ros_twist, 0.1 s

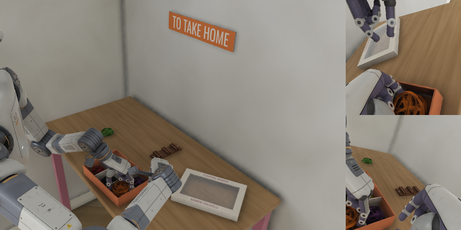R 521 -80 128, -15 40 -91, 40 86 31, 5, tips 15 32 125, 15 62 125, 7 43 74, -10 40 66, -22 39 59. L 424 -2 42, -3 -7 -100, -94 35 0, 41, tips 15 -9 124, 15 -85 126, 6 -44 66, -10 -42 59, -21 -41 53. Base. Camera 288 -907 905, 30 81 -51, 94 -33 3

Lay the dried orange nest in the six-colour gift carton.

right_twist: {linear: {x: 0.000, y: 0.000, z: 0.000}, angular: {x: 0.00, y: 0.00, z: 0.00}}
right_gripper: {position: 0.005}
right_thumb: {thumb_x: 0.000, thumb_y: 0.000, thumb_z: 0.000}
right_index: {index_x: 0.000, index_y: 0.000, index_z: 0.000}
right_middle: {middle_x: 0.000, middle_y: 0.000, middle_z: 0.000}
right_ring: {ring_x: 0.000, ring_y: 0.000, ring_z: 0.000}
right_little: {little_x: 0.000, little_y: 0.000, little_z: 0.000}
left_twist: {linear: {x: -0.006, y: -0.021, z: -0.058}, angular: {x: 0.00, y: 0.00, z: 0.00}}
left_gripper: {position: 0.026}
left_thumb: {thumb_x: 0.000, thumb_y: 0.000, thumb_z: 0.000}
left_index: {index_x: 0.000, index_y: 0.000, index_z: 0.000}
left_middle: {middle_x: 0.000, middle_y: 0.000, middle_z: 0.000}
left_ring: {ring_x: 0.000, ring_y: 0.000, ring_z: 0.000}
left_little: {little_x: 0.000, little_y: 0.000, little_z: 0.000}
cmd_vel: {linear: {x: 0.000, y: 0.000}, angular: {z: 0.00}}
